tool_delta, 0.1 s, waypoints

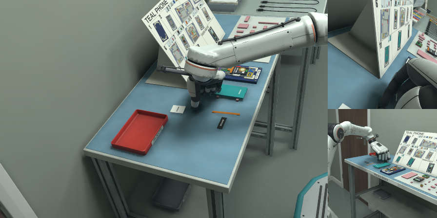R 4 716 901, -17 99 5, 26 0 97, 0, tips 24 53 154, 26 80 156, 9 63 94, -14 59 84, -30 58 76. Base. Camera 710, -9 63 77, 99 15 0

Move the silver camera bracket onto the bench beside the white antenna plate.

R500500500500500500500t500498500i500502500m500500500r500500500l500501499 B500500500
